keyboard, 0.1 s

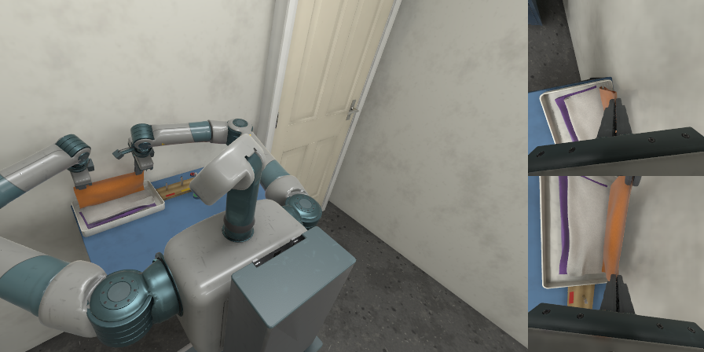R -430 692 920, -32 87 39, -55 -50 67, 2. L -587 692 792, -32 86 39, -55 -50 67, 3. Base. Camera 1620, 8 57 82, 99 -14 0

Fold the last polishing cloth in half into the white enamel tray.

R> d4 f5 s5 x2 L> d4 f5 s5 z3
